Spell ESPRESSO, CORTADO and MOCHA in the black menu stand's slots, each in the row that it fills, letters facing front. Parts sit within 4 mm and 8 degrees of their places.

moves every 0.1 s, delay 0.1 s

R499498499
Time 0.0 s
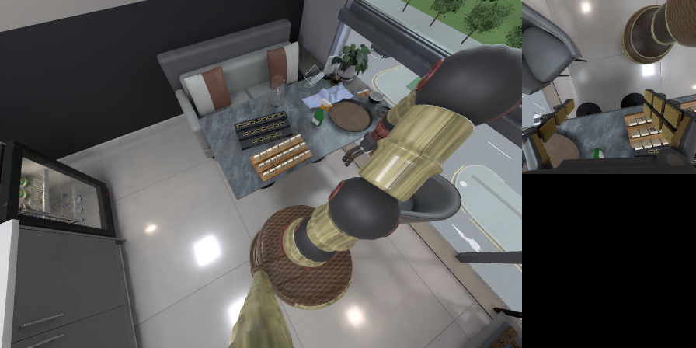C564 R620686364500600500405500469132e573543307

B503500500
B512500500
B523500500
B531500500
B534500500
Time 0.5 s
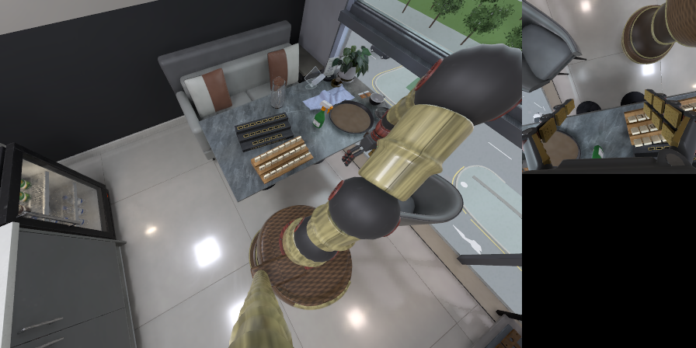C564 R619686365500600500405500469132e573543308

B532500500
R500498497 B526500500
B515500500
hold
hold
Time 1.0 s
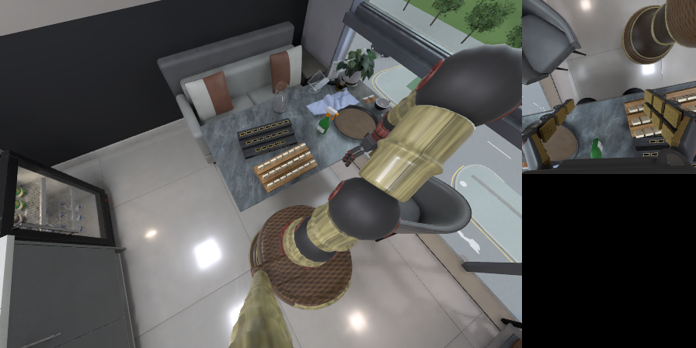C564 R620686362500600500405500469132e574542305

hold
hold
hold
R498499501500501500460
R496498500500504500460
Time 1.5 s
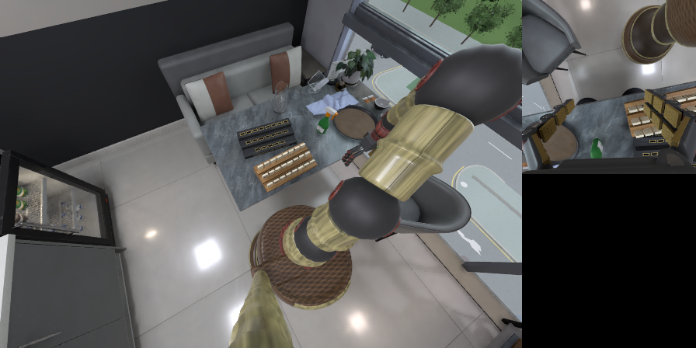C564 R620686364500600500405500469132e573543307

R490497504500510500460
R484498509500515500500
R479499514500520500460
R477501516500523500460
R476505517501524500460
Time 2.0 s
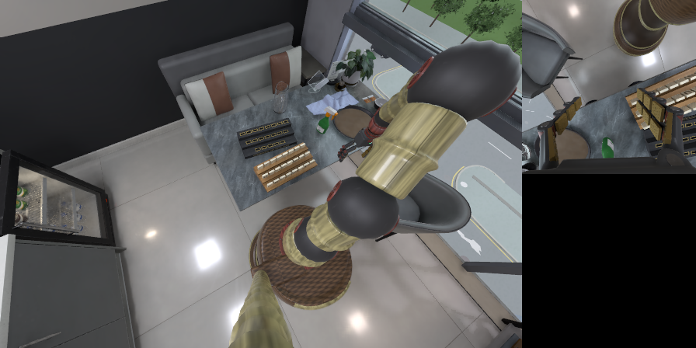C564 R612686370500600500400500498102e570543310

R476510517501524500460
R475518516500524500460
R475526516500524500460
R475532517501524500460
R475533517501524500460
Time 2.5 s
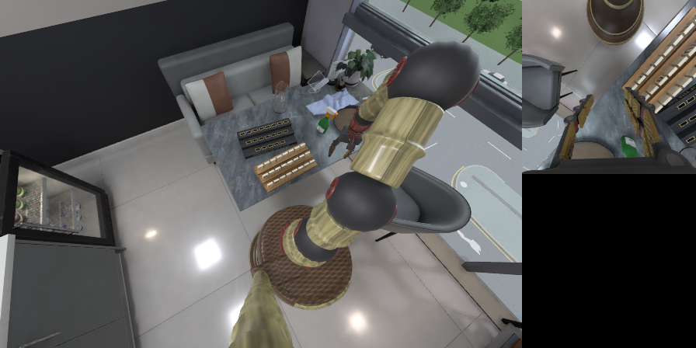C564 R599698379501600500409501540056e568549320

R475534516501524500464
R476534516501524500500
R476534516501525500500
R476534516501524500500
R478534515501522500500
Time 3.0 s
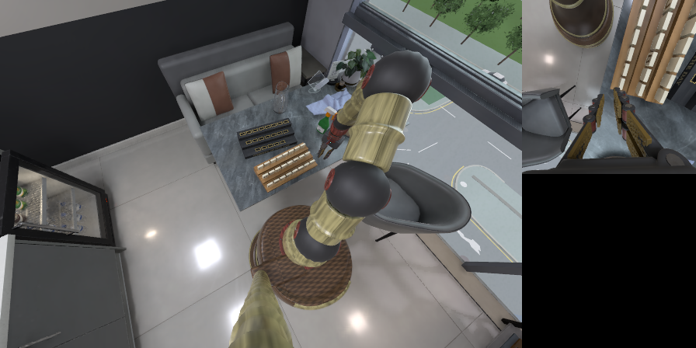C564 R587716388501600499434501575020e566561334

R481532512501518501500
R487526508501512501500
R494520504501507500500
R498512500
R499505499
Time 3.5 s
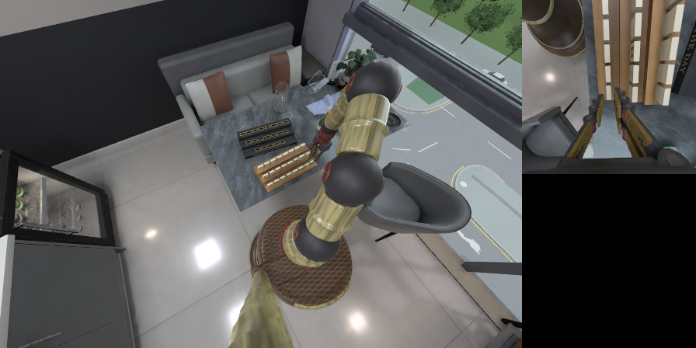C564 R581730392500600499451501587020e565570342

R499500499
hold
hold
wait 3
R500496498
hold
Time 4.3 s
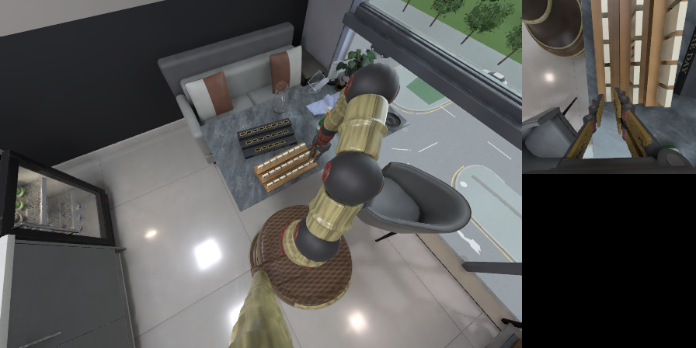C564 R581730392500600500450500587020e565570342

hold
hold
R499508499
R500518498
R500525498
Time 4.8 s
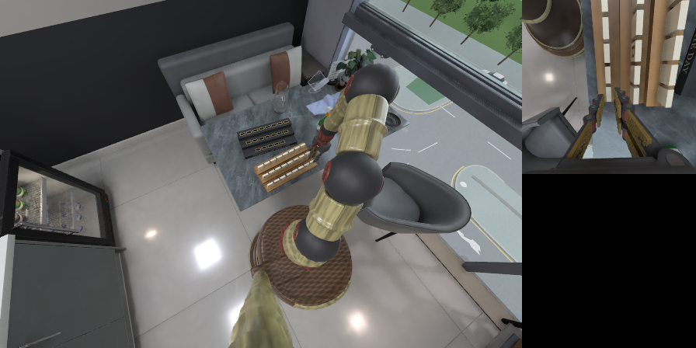C564 R582733392500600500450500587020e565573344

R500523499500500500489
R500516499
R499509498
R499503498
hold
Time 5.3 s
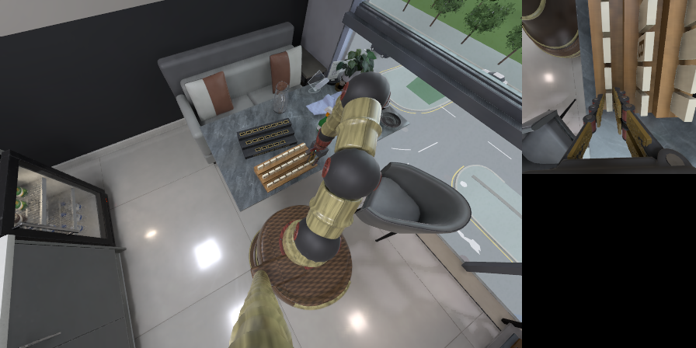C564 R581742392500600500450501587018e567579347

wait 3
R500498499
hold
hold
R500496499
R500492499
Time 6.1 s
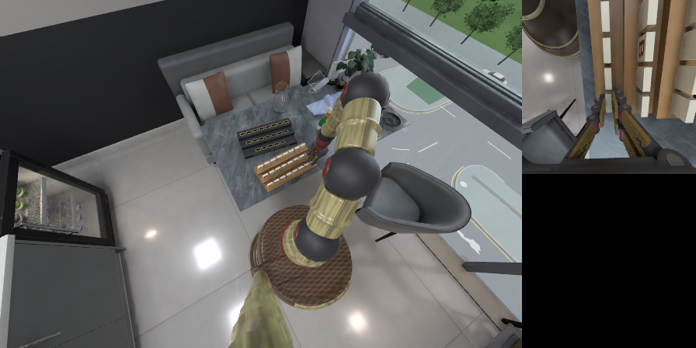C564 R582742392500600500450500587011e567579347

R500484499
R499475499
R496468501500497500500
R491463503500491500500
R479462508500481500500
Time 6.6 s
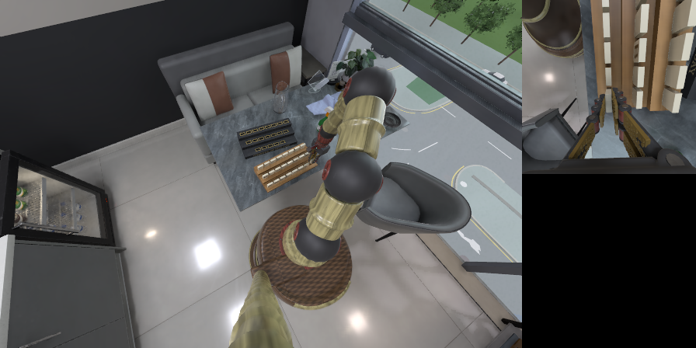C564 R581731392500600500448500585011e564570342

R467463514500471500500
R455469519500465500500
R449476521500462500500
R446485521499462500500
R446492521499462501500
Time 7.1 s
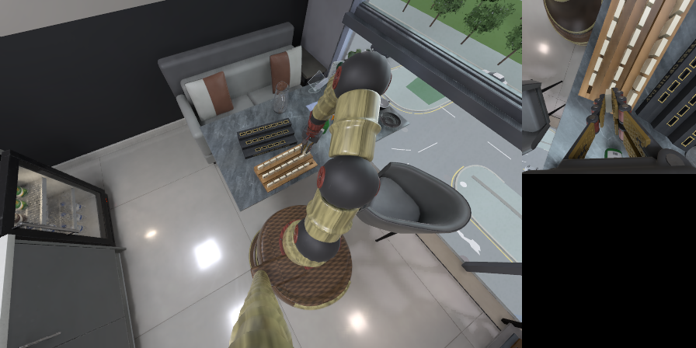C564 R561716401501600500411501545011e549562340

R447497522500461501500
R447499522500461501500
R446499522500462501500
R446499522500462501500
R446498522501462501500
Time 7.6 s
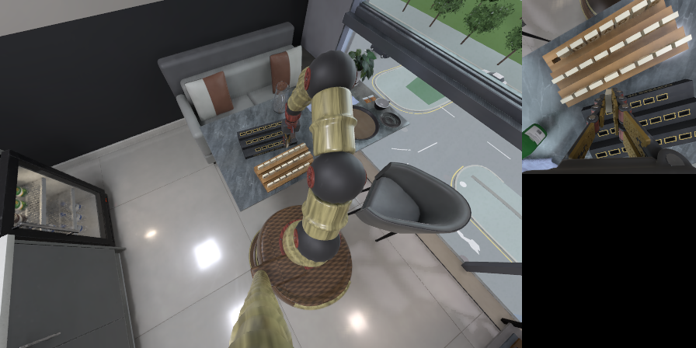C564 R533715413501600499402501478011e535567345

R446499522501461501500
R447498522500461501500
R447499522500462501500
R447499522500462501500
R447499522501462501500
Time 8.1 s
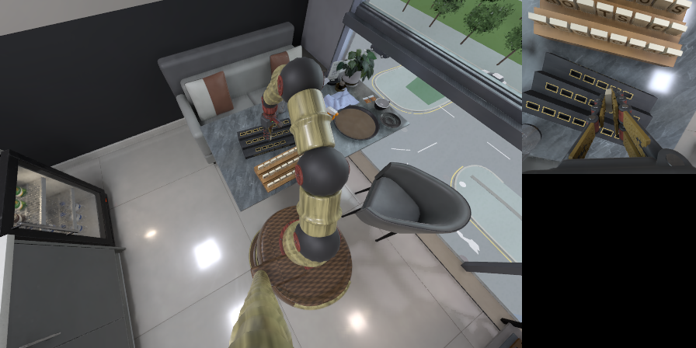C564 R506715424501600500439500421011e520575350

R447498522501462501500
R448498522500462501500
R449499521500462501500
R452500520500463501500
R462500516501468501500
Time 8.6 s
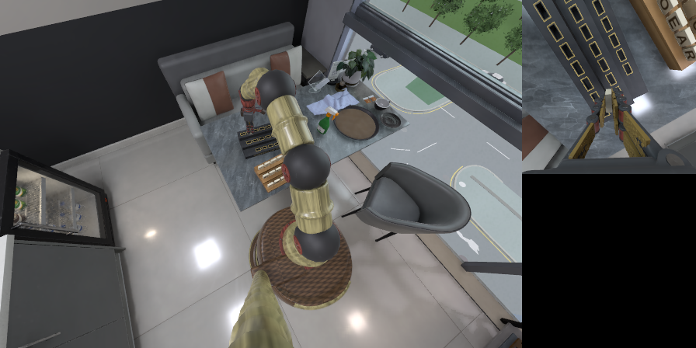C564 R479715436501600500503500400011e506587355

R474500511501475501500
R488500505501485501500
R497499501501494501500
hold
R502499499
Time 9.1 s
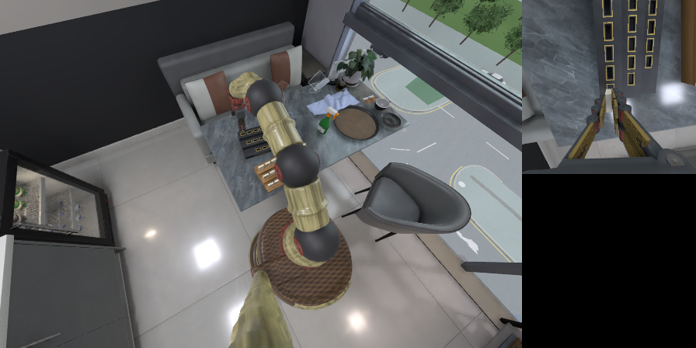C564 R469716440501600501534500406011e503591356

hold
hold
hold
hold
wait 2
R502498499
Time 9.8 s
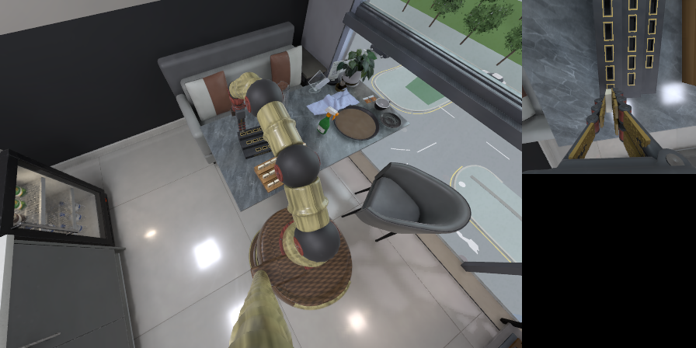C564 R469716440500600501533501406011e503591356

hold
hold
R502498500
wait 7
R502501497
R503504496
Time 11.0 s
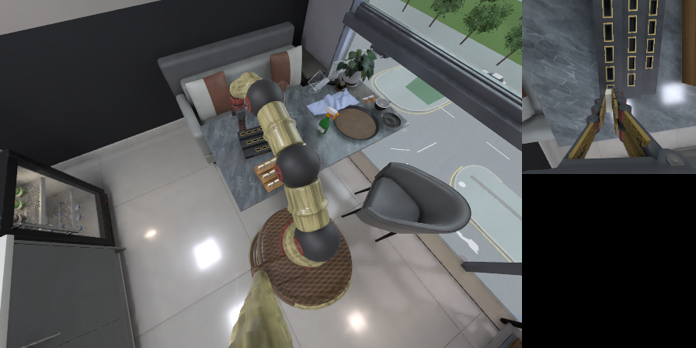C564 R469716440500600501533501406011e503591356

R503507497
R502508499
R502508499
R502507498
R501507499
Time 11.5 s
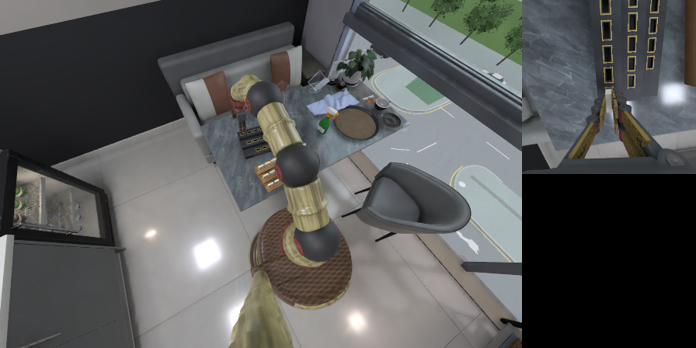C564 R470721439500600501533501406011e503593357

R501507499
R501506499
R501503499
R501501499
hold
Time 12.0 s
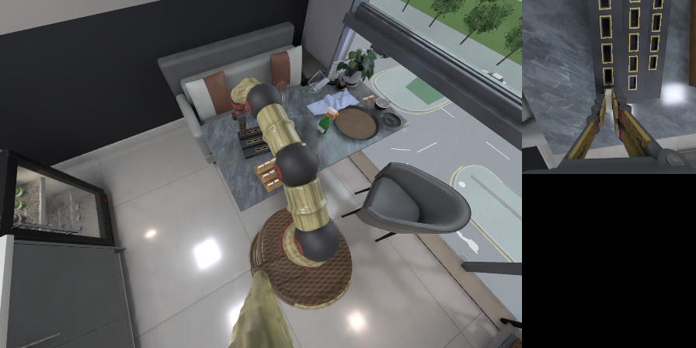C564 R470725439500600501533501406011e503596358

hold
hold
R502498499500500500508
hold
hold
R501498499
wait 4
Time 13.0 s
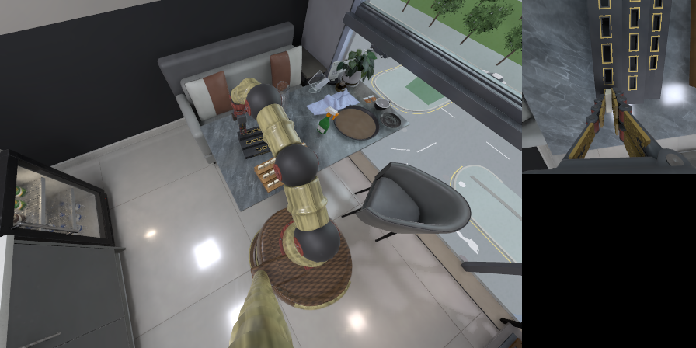C564 R470725439501600501533501406017e502596358

hold
hold
hold
hold
hold
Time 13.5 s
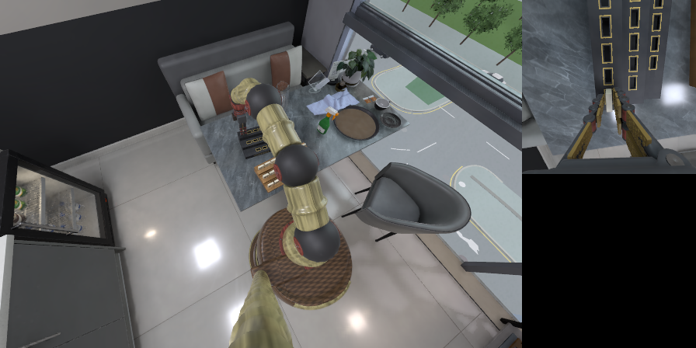C564 R470725439501600501533500406019e502596358

hold
R501496499
R501493499
R501485499
R502477498
R506471491500499500500
R511472480
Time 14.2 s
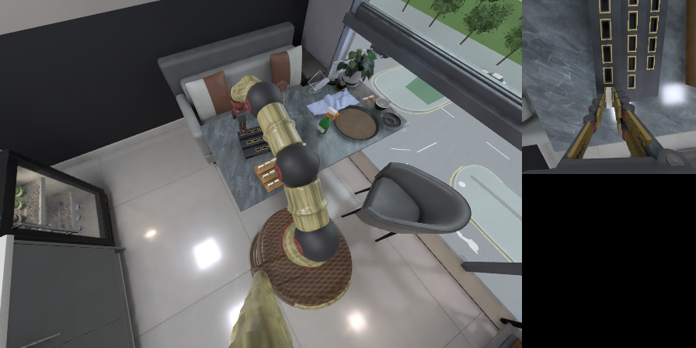C564 R470718439500600501533501406019e504589355

R518477467500498500500
R523485458499497500500
R526492451499497500500
R526496450499497500500
R526498449499497500500
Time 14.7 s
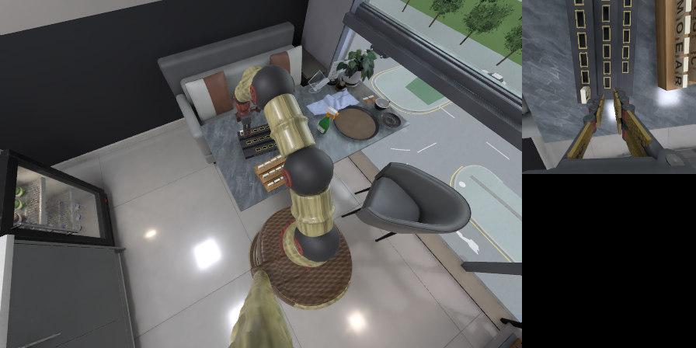C564 R480711420500600501537501407019e510571344

R527499449499497500500
R527499448499497500500
R527499449499497500500
R527501449499497500500
R527505449499497499500
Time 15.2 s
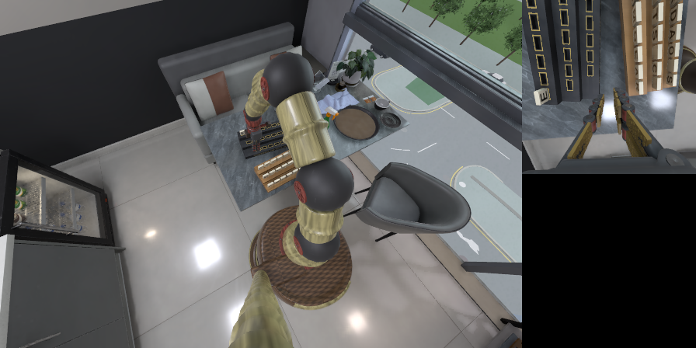C564 R493711394500600501542501409019e516558332

R527511449499497499500
R526516449499497500500
R527521449499497500500
R527522450499497500500
R524522454
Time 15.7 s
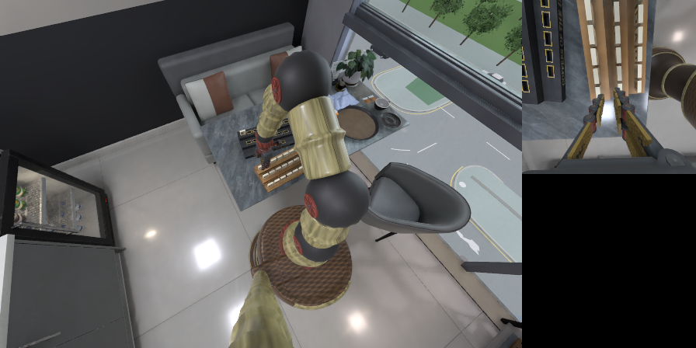C564 R506720368500600500547500412019e521556326

R520521461499498500500
R514518474
R508514485
R503508495
R501503498
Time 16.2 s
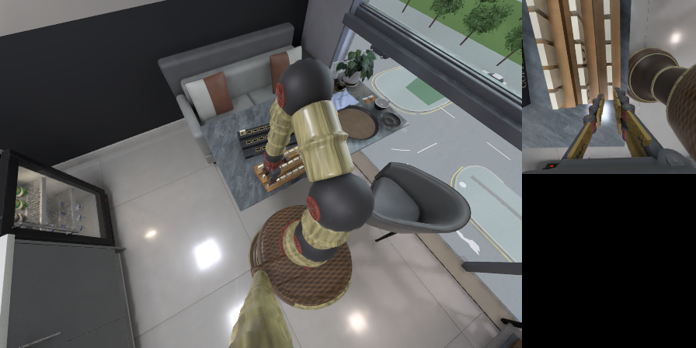C564 R514730354500600500549500413019e522560328

hold
R501499499
hold
hold
hold
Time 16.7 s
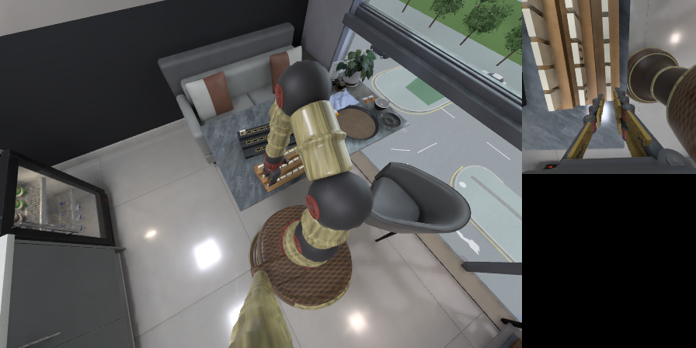C564 R514730354500600500549500413019e521560328

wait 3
R501508500e496509511
R501518500e494517517
R501524499e493522520
R501522499501500500490
R501515499
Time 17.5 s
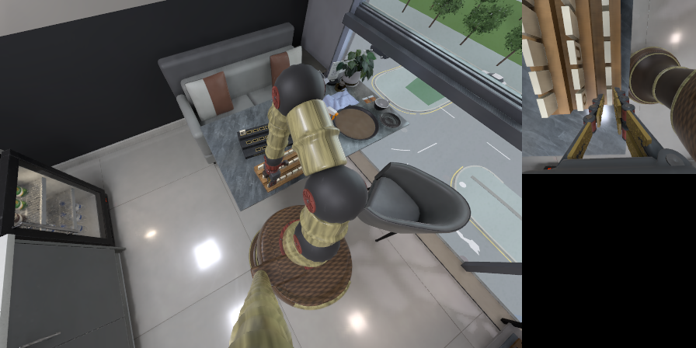C564 R514738354500600499549499413019e519568335

R501509499
R501503499
hold
hold
hold
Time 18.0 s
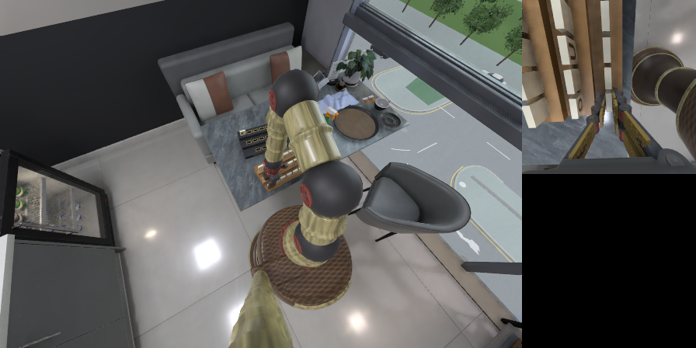C564 R514742354500600500549500413011e519570336

R500499500500500500497
hold
hold
hold
R501496500
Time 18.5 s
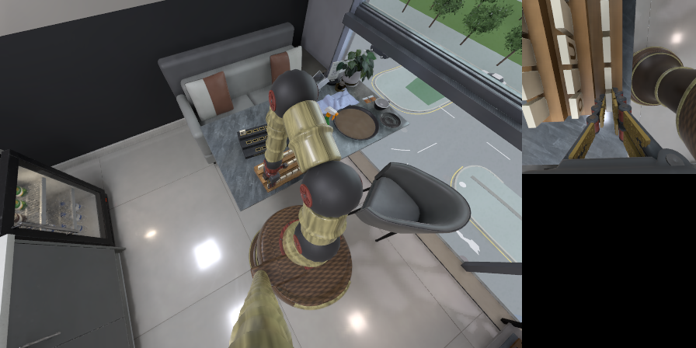C564 R514742354500600500549500413011e519570336

R501491500
R501481500
R500470502500503500500
R497461510500514500500
R493456520500528500500
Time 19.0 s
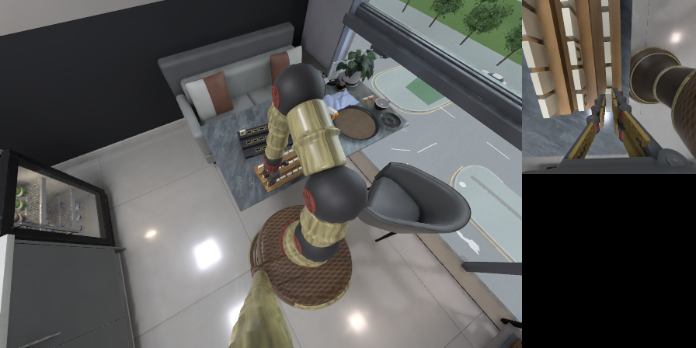C564 R513731355500600500543500410011e521561330

R487454535500542500500
R483454547500551500500
R480455554500555500500
R479457556500556500500
R479465556500556500500
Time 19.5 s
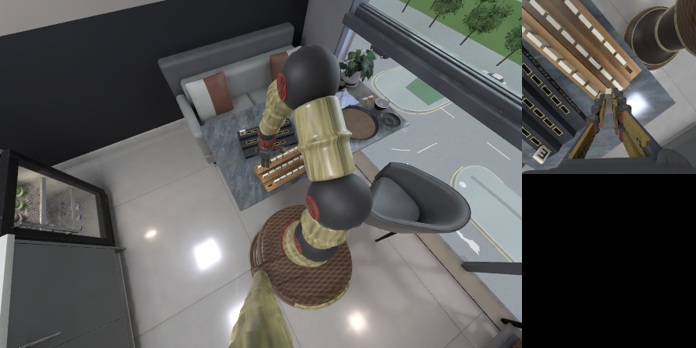C564 R504708379500600500458500409011e521551324

R480475556500556501500
R480487555501556501500
R480494556501557500500
R479498555501557500500
R479499555501556500500
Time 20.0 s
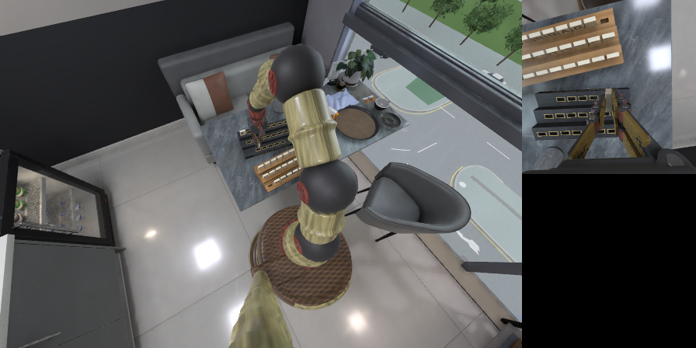C564 R493701408500600500401500487011e517559336

R480501555501556500500
R481504555501556500500
R481511554501556501500
R482517550502555501500
R486522540502548500500
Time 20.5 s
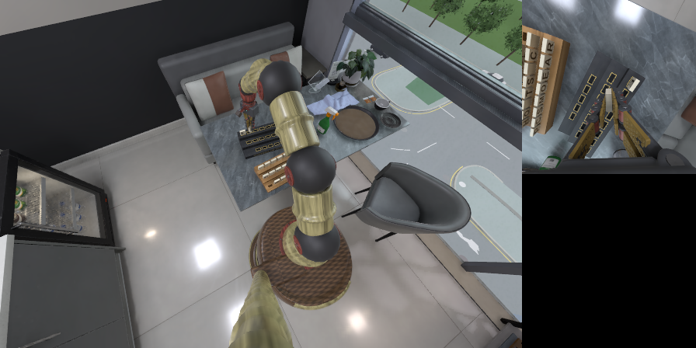C564 R483706435500600499435501576011e511579352

R491524527501537500500
R496521513501522501500
R500516504502509501500
R501509499
R502505498
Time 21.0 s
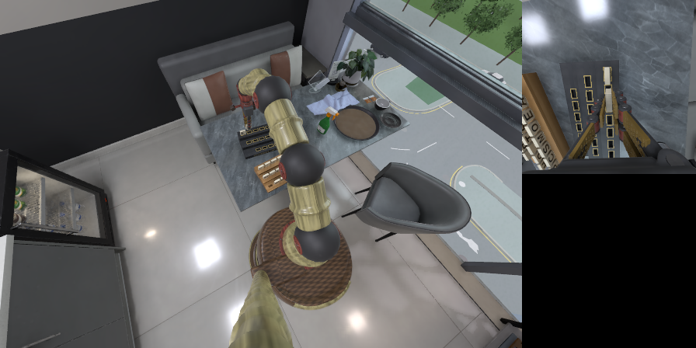C564 R480716443500600500466500594011e509590358

hold
hold
hold
R501498499
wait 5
R501504498
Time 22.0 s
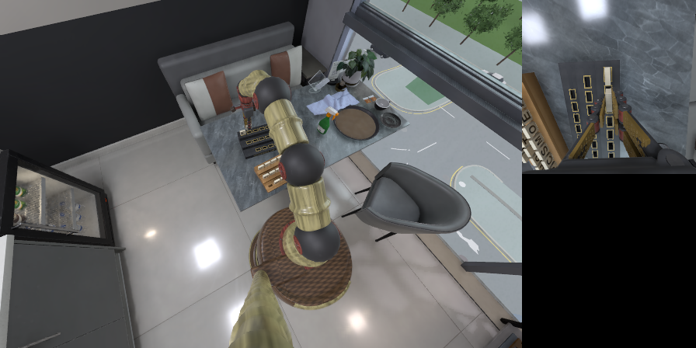C564 R480717443500600500466500594011e509590358

R501510498
R502513498
R502511500
R502509499
R501507499
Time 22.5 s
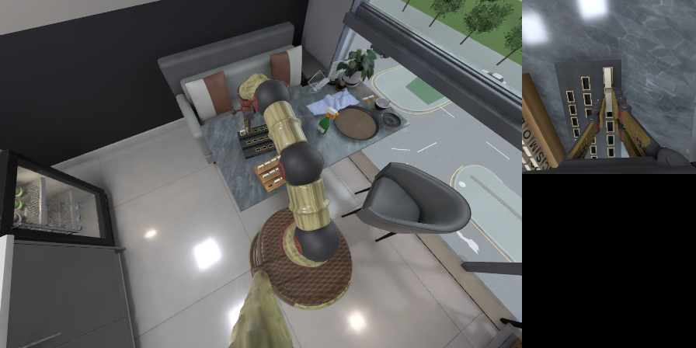C564 R480723443500600500466500594011e508594359

R500505499
R500504499
hold
hold
R501499499
hold
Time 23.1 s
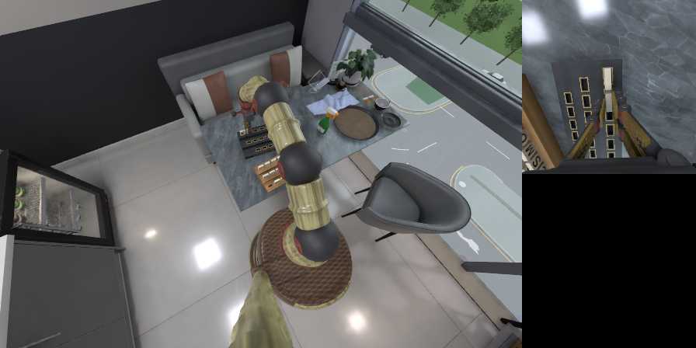C564 R480725443500600501466500594011e508596360

R501499499500500500508
hold
hold
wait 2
R501498499
hold
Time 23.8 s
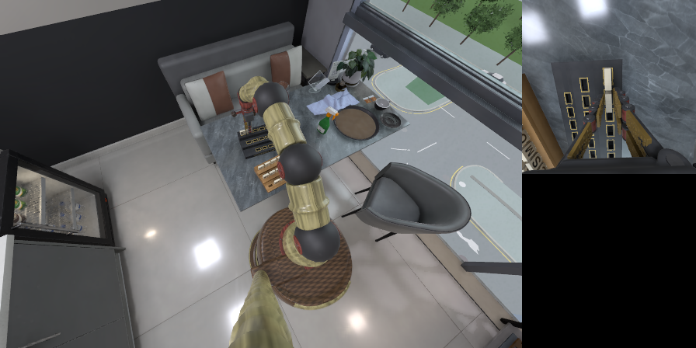C564 R480725443500600500466500594019e508596360

hold
hold
hold
R501496499
R501494499
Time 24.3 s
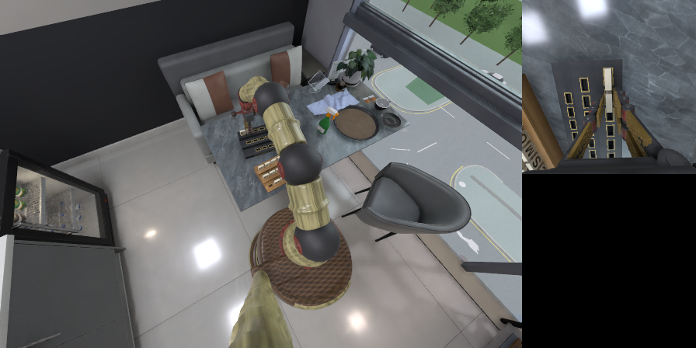C564 R480725443500600500466500594019e508596360

R501487499
R502481499
R504476499
R510477497
R522482493500499500500
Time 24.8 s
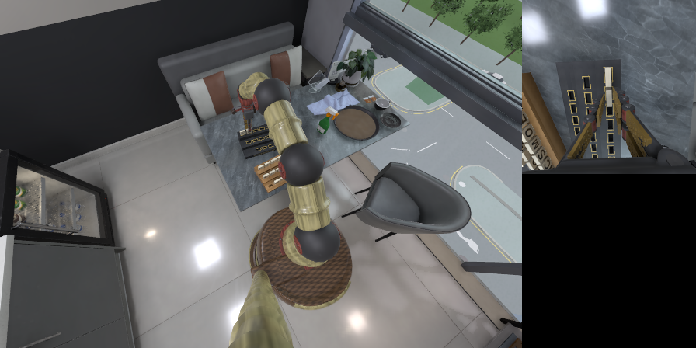C564 R481718442500600501466499594019e510589358

R535489489499498500500
R547495485499497500500
R553497485500497500500
R556498483500497500500
R555498483500497500500
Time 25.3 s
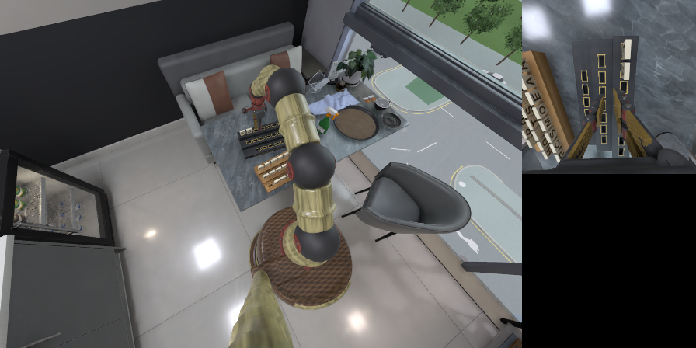C564 R501714436500600501462499593019e521579354

R555498483499497500500
R555498484499497500500
R556499483500497499500
R555499483500497499500
R555499483500497499500
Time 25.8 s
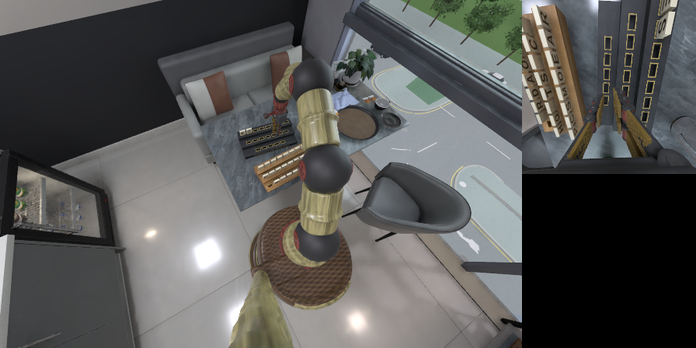C564 R530714428499600501457499590019e536573351

R555500483499497499500
R555503483499497499500
R553506483500497500500
R548508485500497500500
R540509486
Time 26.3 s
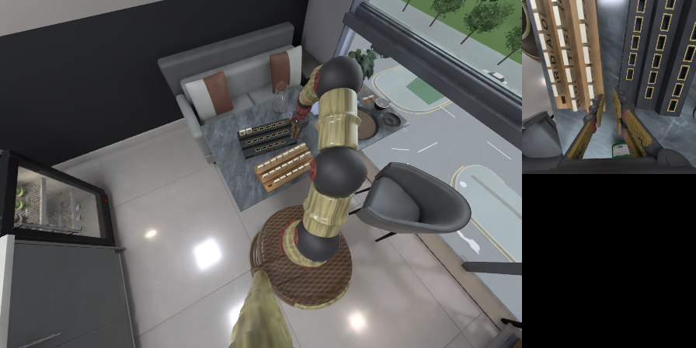C564 R558717420499600500452499588019e551571348

R526508491500498499500
R513507494
R504503497
R501501498
hold
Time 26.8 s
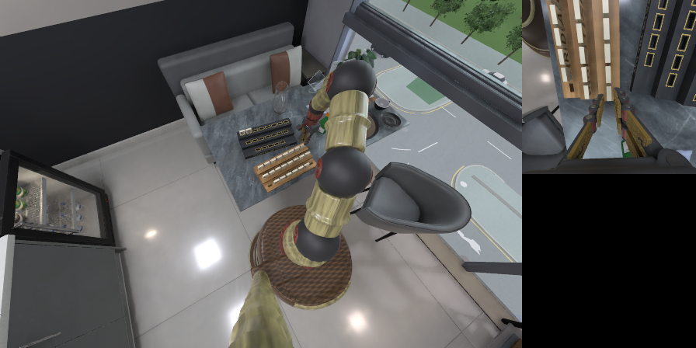C564 R567721417499600500450500587019e555573349

hold
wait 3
R498498499
R497498499
hold
R499498499
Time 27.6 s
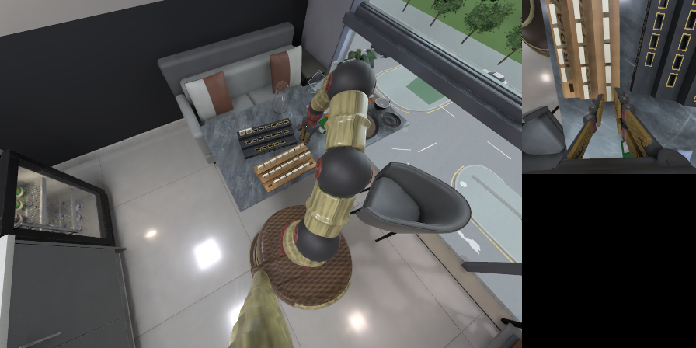C564 R567721417500600500450500587019e555573349

hold
hold
R500507499
R500517499
R500524498
R500522499500500500490
